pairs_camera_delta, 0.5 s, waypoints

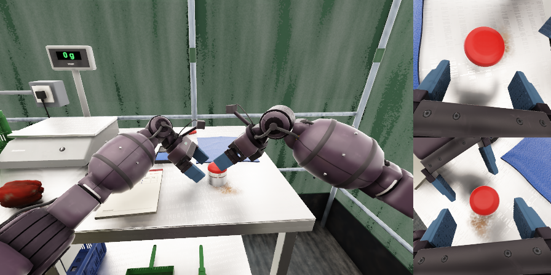R 63 54 539, -60 52 60, 50 -34 80, 90. L -18 93 581, 72 66 19, -11 39 -91, 92. Camera 364, 0 -92 -39

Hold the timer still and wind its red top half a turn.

R: position x=+43 y=-49 z=-64 rotation rx=-0.5 ry=+0.0 rz=+0.0 grip=+4 | L: position x=-54 y=-55 z=-34 rotation rx=-0.1 ry=+0.1 rz=+0.0 grip=+2
